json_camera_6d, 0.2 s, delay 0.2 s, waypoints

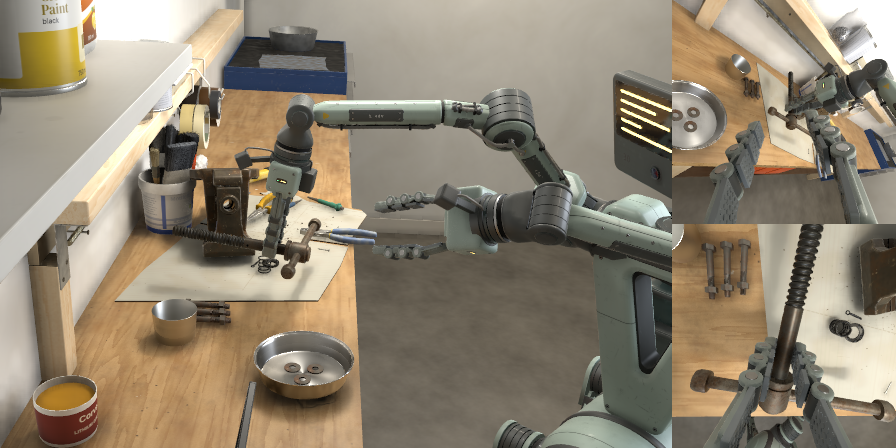R -112 34 1390, -22 89 41, 19 -37 91, 19. L 75 6 1124, -77 8 63, 5 -98 18, 50. Camera 678, 5 -92 -39
{"right": {"position": [-0.112, 0.034, 1.390], "rotation": [-0.957, -0.279, 0.083, 0.187, -0.371, 0.910], "gripper": 0.019}, "left": {"position": [0.075, 0.006, 1.124], "rotation": [-0.634, -0.170, -0.754, 0.050, -0.982, 0.180], "gripper": 0.050}}

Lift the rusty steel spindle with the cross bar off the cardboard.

{"right": {"position": [-0.098, 0.028, 1.369], "rotation": [-0.960, -0.274, -0.056, 0.058, -0.390, 0.919], "gripper": 0.000}, "left": {"position": [0.076, 0.005, 1.124], "rotation": [-0.633, -0.170, -0.755, 0.050, -0.982, 0.180], "gripper": 0.050}}
